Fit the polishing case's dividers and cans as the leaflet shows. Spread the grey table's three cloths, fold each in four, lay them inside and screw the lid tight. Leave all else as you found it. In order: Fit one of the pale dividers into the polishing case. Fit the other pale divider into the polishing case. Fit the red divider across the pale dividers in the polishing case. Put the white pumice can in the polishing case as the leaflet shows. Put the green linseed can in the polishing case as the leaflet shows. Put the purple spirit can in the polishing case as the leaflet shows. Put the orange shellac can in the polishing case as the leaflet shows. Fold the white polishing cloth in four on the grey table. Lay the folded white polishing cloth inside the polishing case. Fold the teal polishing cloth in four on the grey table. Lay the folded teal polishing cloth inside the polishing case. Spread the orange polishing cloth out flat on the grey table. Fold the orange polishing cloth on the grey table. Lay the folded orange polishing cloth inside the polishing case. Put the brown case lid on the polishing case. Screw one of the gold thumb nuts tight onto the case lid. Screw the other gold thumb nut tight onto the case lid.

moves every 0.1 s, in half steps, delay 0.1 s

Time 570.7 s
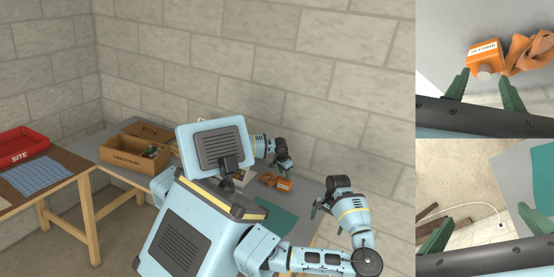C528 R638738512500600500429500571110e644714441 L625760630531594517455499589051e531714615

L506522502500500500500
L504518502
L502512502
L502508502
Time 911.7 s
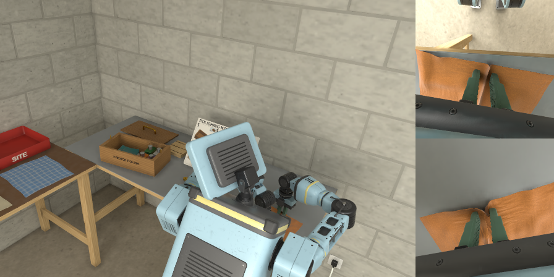C528 R611783577500600500572500431016e653720511 L577783537500600500427500568018e526704589

R500506500500500500497
L500506500500500500497
R502506498500500500497
L500506500498500500497
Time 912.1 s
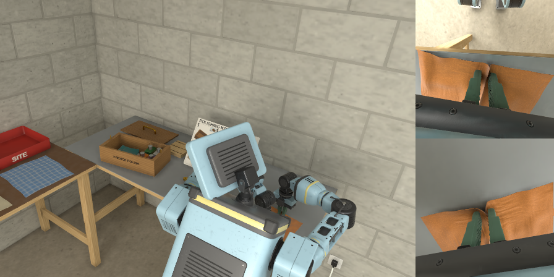C528 R611783577500600501572501431011e653720511 L577783537500600500427500568014e526704589

R500506500498500500497
L500506500500500500497
R502506500500500500497
R502506500500500500500 L500506500500500500497
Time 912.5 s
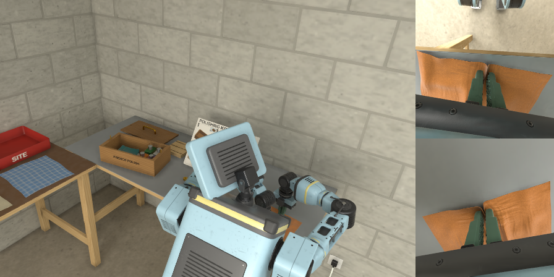C528 R611783577500600500572500431002e653720511 L577783537500600500427500568008e526704590

hold
hold
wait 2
R500500502500500500497e496494504 L500500504500500500497
R500492504e494490506 L498494506
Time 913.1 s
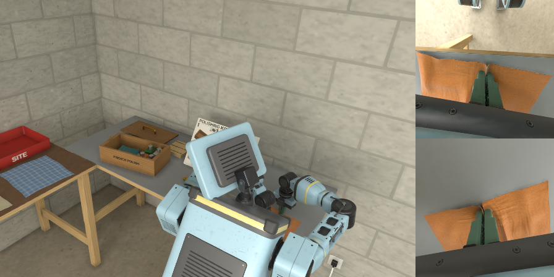C528 R611783577500600500572500431002e652720511 L577783537500600500427500568002e526704590

R500478510e494486504 L498480510
R498466512 L498466514500500502500
R496456516 L496456518
R493452520 L493452520
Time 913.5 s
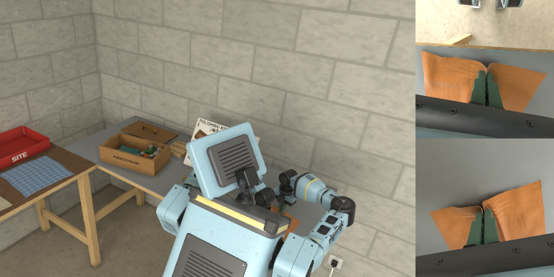C528 R610778579500600500572500431002e650717513 L577778540500600500427500568002e522701590

R493450524 L493448522
R491448524 L491448524
R487448524e472472517 L487448526
R485448526e468468517 L485446528
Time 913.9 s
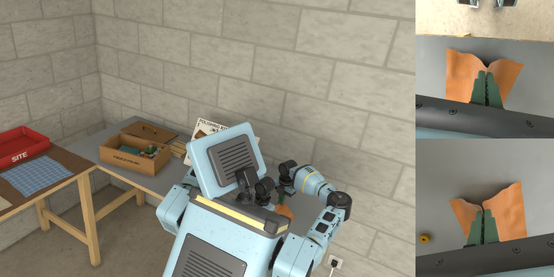C528 R608765585500600500572500431002e645712516 L575765545500600500427500568002e514697592

R483446528 L483446528
R485448528 L485450526e466476499
R487456524 L487458522
R492466518 L490466518
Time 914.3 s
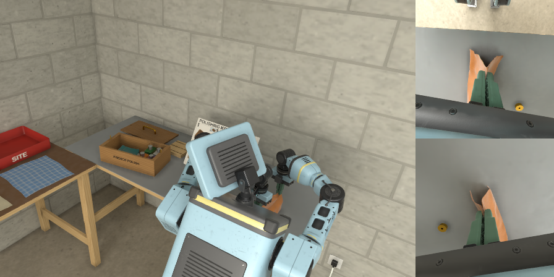C528 R605754590500600500572500431002e638706520 L571754551500600500427500568002e507692592

R494480512 L492478512
R496488506 L496488508
hold
hold
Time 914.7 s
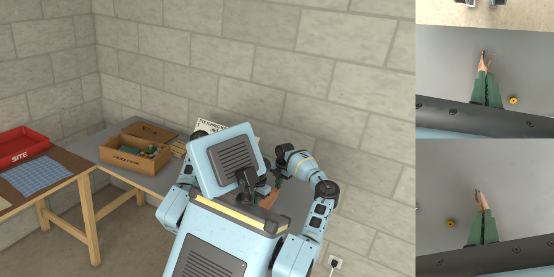C528 R604751592500600500572500431002e635705521 L570751553500600500427500568002e504691592

hold
hold
L500500500
hold
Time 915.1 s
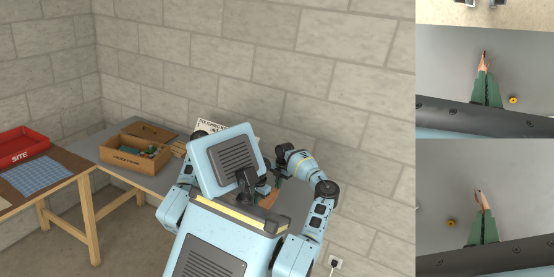C528 R604751592500600500572500431002e635705521 L570751553500600500427500568002e504691592

hold
hold
hold
hold
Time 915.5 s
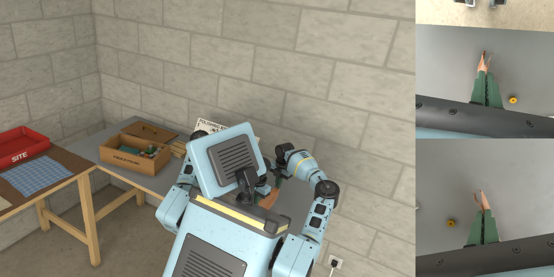C528 R604751592500600500572500431002e635705521 L570751553500600500427500568002e504691592

hold
Le504510504
Le510534514
Le515554520
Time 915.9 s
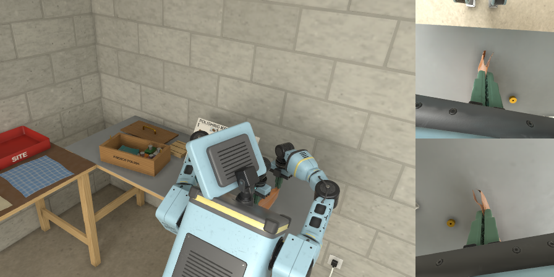C528 R604751592500600500572501431002e635705521 L570751553500600500427500568002e505695594

Le517562520
Le522564517
Le524564513
Le522564511
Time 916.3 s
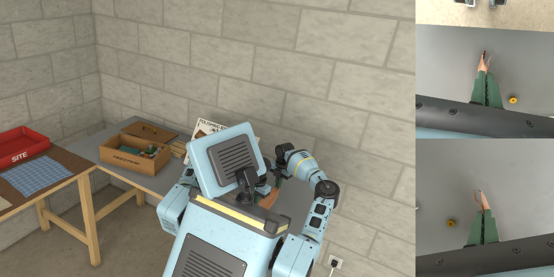C528 R604751592500600500572500431002e635705521 L571751553500600500427500568002e509708598

L500502502500500502500e524562507
Le526564503
Le528564499
R502504500 L500506498e522550497
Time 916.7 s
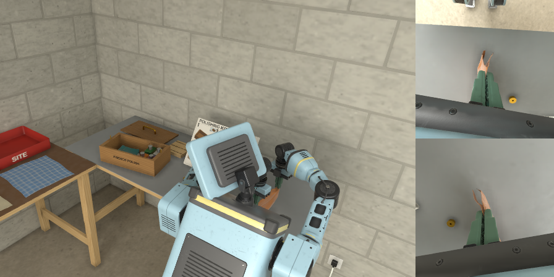C528 R604751592500600500572500431002e635705521 L571751553499600500427499569002e515723599

R504510496 L502512496
R510520490 L508518490502500500500
R516526486502500502500 L516526484502500502500
R523532479502500504500 L525532479504500504500
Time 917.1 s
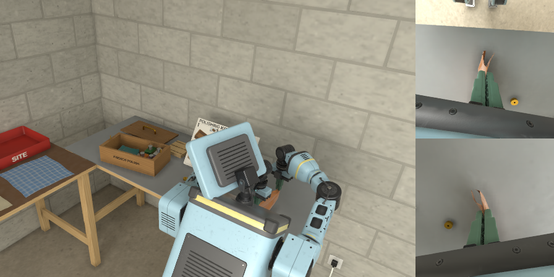C528 R606755590499600501572501431002e639707520 L572755551499600501427498568002e518727598

R529534475504500506500 L531534475504498504500
R531536471506500506500 L533534471506500504500
R533534469508500506500e553514457 L533534469506500506500
R533532469508500508500 L533534469508500508500
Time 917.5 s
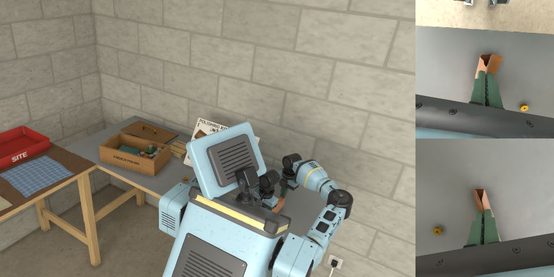C528 R614763583494600506572509431002e650711512 L580763544493600506427491568002e528729593

R531534471508500510500 L533534471510500510500
R531538473510500510500 L531534473510500510500
R531536473510500510500 L529534473510500510500
R529534473510500512500 L527534473510500510500
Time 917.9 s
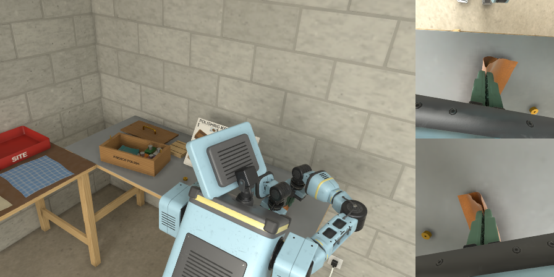C528 R620770578487598512571518432002e661718501 L586770538486598513428481567002e539730585

R527534475512500512500 L527534475510500510500
R527532477512500510500 L527532477510500510500
R525530479510500510500e527520453 L525530477510500510500
R518526482508500510500 L521526481510500508500
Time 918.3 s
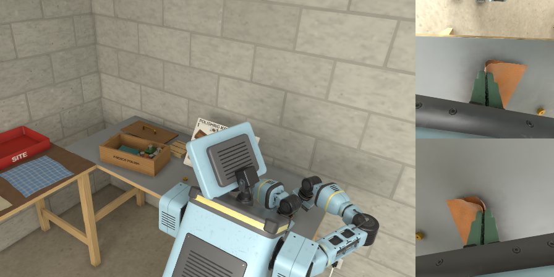C528 R626777572479596520569529434002e668724490 L592777533478596520430470565002e549731576

R514520486508500508500 L514520486508500506500
R510514490 L510514492504500504500
R506506496502498502500 L506506496502500502500
L502502498
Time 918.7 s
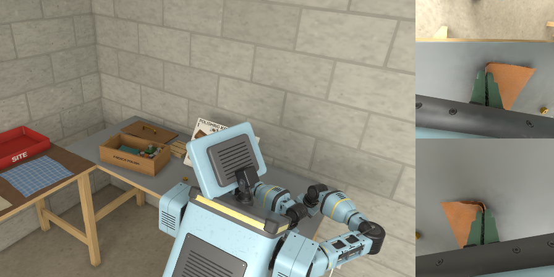C528 R628780570475594524568534435002e670727485 L594780531475594524431465564002e553732571

hold
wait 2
L500500500500500502500
hold
hold
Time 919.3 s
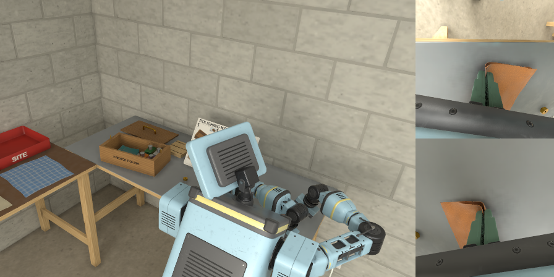C528 R628781570475594524568534435002e670727485 L594781531474594524431465564002e553732571

hold
R500500500500500500510 L500500500500500500510
R500500500500500500504 L500500500500500500504
L500500500500500500507
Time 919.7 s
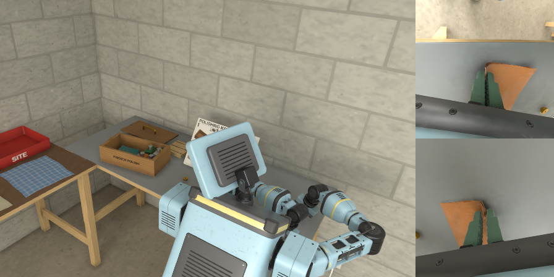C528 R628781570475594524568534435002e670727485 L594781531474594524431465564002e553732571

R500500500500500500503
hold
hold
R500500498500500500510 L500500500500500500510
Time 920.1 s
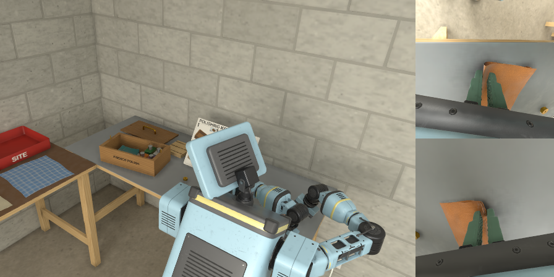C528 R628780570475594523568534435016e670727485 L594781531474594524431465564017e553732571

R500498498 L500498500498500498500e498488504
R502494500498500498506 L500494498496500496506e496480506
R502484498492500492500 L502484498494500492500e490476512
R502474498488502488503 L504472498490500488503e483472520
